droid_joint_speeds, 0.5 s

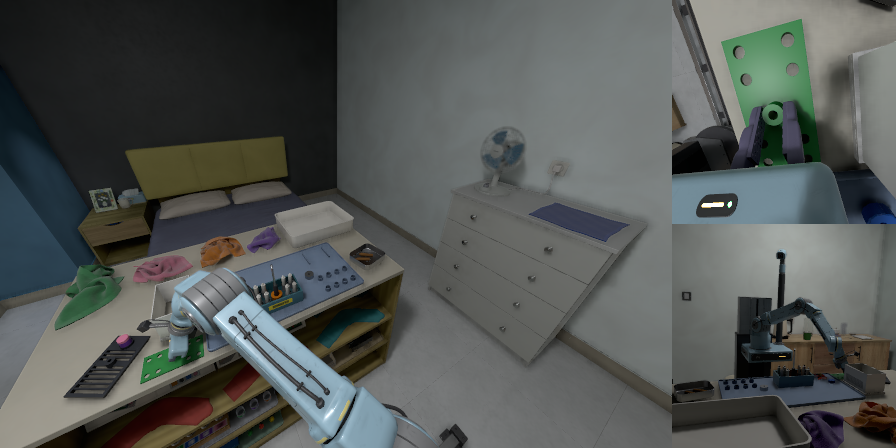R joints -29 62 -7 71 37 51 67, 643 363 23, 1 49 -87, 100 -3 0, 21. Torso joints 516. Base. Camera 18 138 729, 74 -44 -50, -51 -86 0

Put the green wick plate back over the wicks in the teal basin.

[0.00, -0.02, 0.00, 0.01, -0.01, 0.01, 0.00, 0.84, 0.000, 0.000, 0.000, 0.000]
